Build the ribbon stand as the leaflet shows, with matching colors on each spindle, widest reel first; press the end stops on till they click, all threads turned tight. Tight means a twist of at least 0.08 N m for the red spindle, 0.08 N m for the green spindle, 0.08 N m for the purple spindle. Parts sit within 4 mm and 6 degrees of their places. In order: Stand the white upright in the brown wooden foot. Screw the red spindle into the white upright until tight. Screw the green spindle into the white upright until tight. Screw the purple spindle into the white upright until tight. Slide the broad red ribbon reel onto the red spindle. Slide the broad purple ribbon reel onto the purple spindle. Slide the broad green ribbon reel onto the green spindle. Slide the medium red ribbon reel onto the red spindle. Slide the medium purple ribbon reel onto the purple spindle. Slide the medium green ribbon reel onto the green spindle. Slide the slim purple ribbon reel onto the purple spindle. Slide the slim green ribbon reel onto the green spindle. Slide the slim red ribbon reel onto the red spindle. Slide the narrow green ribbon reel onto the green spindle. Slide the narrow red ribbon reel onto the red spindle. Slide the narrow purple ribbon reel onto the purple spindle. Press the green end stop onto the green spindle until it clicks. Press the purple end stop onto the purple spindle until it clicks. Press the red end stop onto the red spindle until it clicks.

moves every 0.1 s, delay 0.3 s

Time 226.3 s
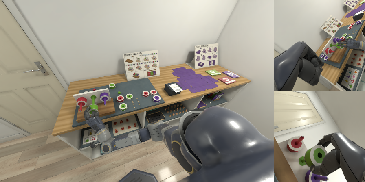C542 R425626341470498595453414483056t516509624i524580625m506580625r490542556l478541551e527623308 L372570267516591539466542416000t521456580i518453624m506456574r490460566l478461560e385595194 E467542

R492498529
R493498526
R495498522
R496499516
R498499509
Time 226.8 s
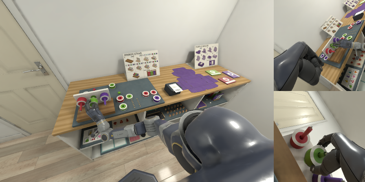C542 R420625357470498595453414483056t516509624i524580625m506580625r490542556l478541551e521618313 L372570267516591539466542416000t521456580i518453624m506456574r490460566l478461560e385595194 E467542

hold
hold
hold
R502500500500500501500t500516499i500493500m500492499l500501500
R502500499499500502500t500505500i500498500m500497500
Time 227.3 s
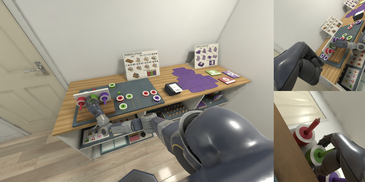C542 R417625362469498595453414483056t515509624i524580625m506580625r490542556l478541551e518617314 L372570266516591539466542416000t521456580i518453624m506456574r490460566l478461560e385596194 E467542

R501500499499500502500t500499500i500501500m500501500l500499500
Rt500498500i499502500m500502500l500499500
Rt500497500i500503500m500503500
Rt500496500i500504500m500504500
Rt500491500i500511500m500511500r500499502l500500503
